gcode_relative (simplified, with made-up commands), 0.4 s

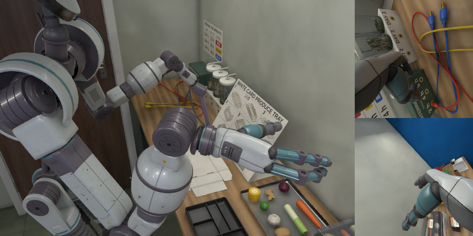R 665 -402 1324, 91 35 -21, 35 -94 -2, 119, tips 21 -14 152, 30 130 154, 6 130 155. L 473 803 915, 16 83 -54, -76 45 46, 16, tips 24 -32 133, 25 -84 135, 9 -54 93. Base. Camera 446 -931 1730, -3 85 -53, 100 0 -6

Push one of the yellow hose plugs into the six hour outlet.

T2 G91 G1 X-17.8 Y-67.2 Z5.2 A-0.4 B-7.6 C23.4 S15.8
